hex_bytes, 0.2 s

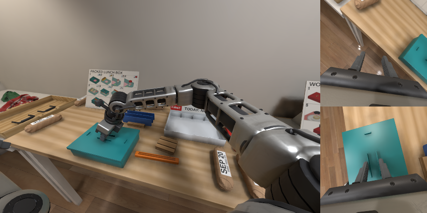R -244 350 354, -50 86 12, 24 0 97, 31. L -521 274 224, -16 84 52, 96 0 30, 49. Base. Camera 1283, 0 49 87, 100 0 0

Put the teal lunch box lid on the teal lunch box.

800800800800800800FFF8008008008008008008E9800800800
